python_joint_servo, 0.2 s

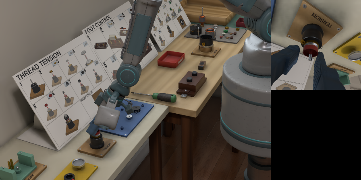R joints -47 48 113 24 -16 0, 477 439 79, 46 32 -83, -40 91 13, 33. Torso joints 262. Camera -345 1442 915, 47 -74 -47, -86 -51 -5
arm.servo_j([-0.822, 0.844, 1.973, 0.424, -0.286, 0.003])
arm.gripper.move(0.033)
torso.move(0.262)

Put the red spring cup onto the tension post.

arm.servo_j([-0.821, 0.842, 1.973, 0.426, -0.286, 0.000])
arm.gripper.move(0.042)
